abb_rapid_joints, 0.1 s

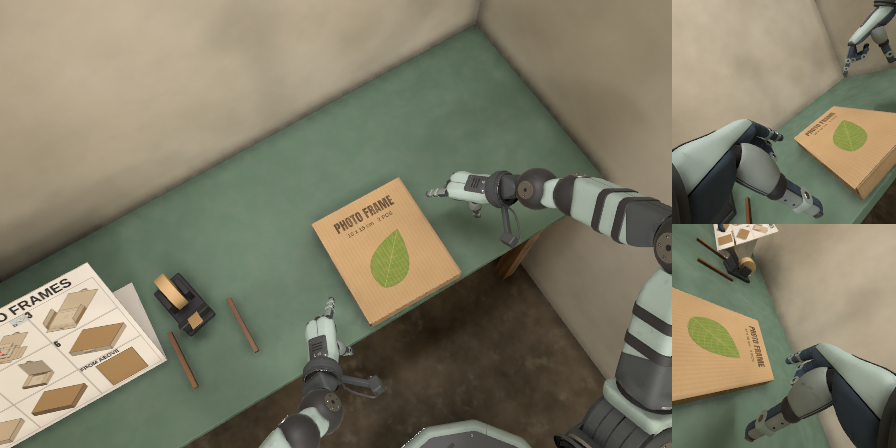R joints 152 34 -13 107 -18 -9 -57, 533 -321 946, 16 6 -99, 87 47 17, 61, tips 13 -10 103, 13 89 104, 6 36 62, -8 34 55. L joints 117 35 60 125 24 32 -27, 487 -3 951, 16 -44 -88, -90 30 -31, 60, tips 13 11 103, 13 -87 105, 5 -37 62, -8 -33 56. Torso joints 672. Base. Camera 263 91 2099, 31 -17 -93, -62 -78 -6
T_ROB_R: MoveAbsJ [151.7,34.2,-13.2,107.1,-18.1,-9.1,-56.6], vmax, fine, tool0;
T_ROB_R: g_MoveTo 60.5;
T_ROB_R: Set_thumb [12.8,-10.5,103.2];
T_ROB_R: Set_index [12.8,88.9,103.9];
T_ROB_R: Set_middle [5.5,36.4,61.9];
T_ROB_R: Set_ring [-8.3,34.2,54.9];
T_ROB_L: MoveAbsJ [116.9,35.1,60.1,125.0,23.9,32.2,-26.9], vmax, fine, tool0;
T_ROB_L: g_MoveTo 59.7;
T_ROB_L: Set_thumb [12.5,10.7,103.1];
T_ROB_L: Set_index [13.1,-86.7,104.6];
T_ROB_L: Set_middle [5.4,-36.5,62.4];
T_ROB_L: Set_ring [-8.4,-33.3,55.8];
Set_torso [672.2];
Set_base [0.0,0.0,0.0];

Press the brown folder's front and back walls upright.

T_ROB_R: MoveAbsJ [155.8,37.0,-16.8,110.4,-19.4,-8.3,-57.5], vmax, fine, tool0;
T_ROB_R: g_MoveTo 60.1;
T_ROB_R: Set_thumb [13.1,-9.7,103.4];
T_ROB_R: Set_index [13.2,88.4,103.7];
T_ROB_R: Set_middle [5.5,36.4,61.6];
T_ROB_R: Set_ring [-8.3,34.2,55.0];
T_ROB_L: MoveAbsJ [117.0,35.3,60.1,125.0,24.0,31.8,-27.0], vmax, fine, tool0;
T_ROB_L: g_MoveTo 59.9;
T_ROB_L: Set_thumb [12.4,10.4,103.2];
T_ROB_L: Set_index [13.5,-88.8,103.7];
T_ROB_L: Set_middle [5.4,-36.6,61.8];
T_ROB_L: Set_ring [-8.4,-33.8,55.4];
Set_base [0.1,0.0,0.0];
